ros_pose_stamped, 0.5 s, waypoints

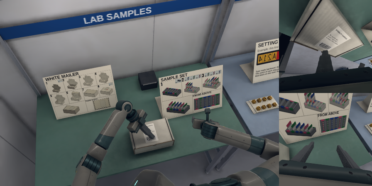R 541 -459 134, 58 -28 -77, -43 -90 0, 90. L 522 -146 117, -42 -48 -77, 76 -65 0, 0. Base. Camera 13 33 1292, 57 -13 -81, -24 -97 -2
right_pose: {position: {x: 0.5412, y: -0.4588, z: 0.1337}, orientation: {x: 0.917, y: -0.205, z: 0.334, w: 0.076}}
right_gripper: {position: 0.0903}
left_pose: {position: {x: 0.5219, y: -0.1457, z: 0.1173}, orientation: {x: 0.854, y: 0.392, z: -0.311, w: 0.141}}
left_gripper: {position: 0.0000}
base: {forward: 0.0000, left: 0.0000, turn_left: 0.000}

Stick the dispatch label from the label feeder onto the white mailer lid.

right_pose: {position: {x: 0.5405, y: -0.4585, z: 0.1343}, orientation: {x: 0.916, y: -0.205, z: 0.335, w: 0.076}}
left_pose: {position: {x: 0.4518, y: -0.0508, z: 0.1266}, orientation: {x: 0.853, y: 0.397, z: -0.308, w: 0.143}}
left_gripper: {position: 0.0400}
base: {forward: 0.0000, left: 0.0001, turn_left: 0.000}
